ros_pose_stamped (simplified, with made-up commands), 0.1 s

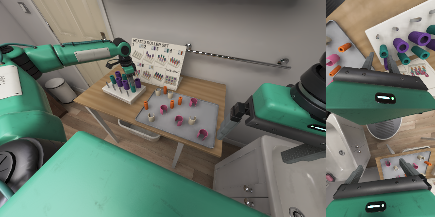R 269 -104 347, 0 1 -100, 0 100 1, 110. L 577 435 128, 1 0 -100, 64 77 0, 41. Camera 125 31 559, 59 24 -77, 38 -92 0
right_pose: {position: {x: 0.2688, y: -0.1038, z: 0.3475}, orientation: {x: 0.000, y: 1.000, z: 0.003, w: 0.002}}
right_gripper: {position: 0.1100}
left_pose: {position: {x: 0.5772, y: 0.4351, z: 0.1276}, orientation: {x: 0.341, y: 0.940, z: 0.001, w: 0.004}}
left_gripper: {position: 0.0409}

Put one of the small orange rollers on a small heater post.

right_pose: {position: {x: 0.2688, y: -0.1039, z: 0.3474}, orientation: {x: 0.000, y: 1.000, z: 0.004, w: 0.002}}
left_pose: {position: {x: 0.5550, y: 0.3965, z: 0.1390}, orientation: {x: 0.341, y: 0.940, z: 0.000, w: 0.002}}
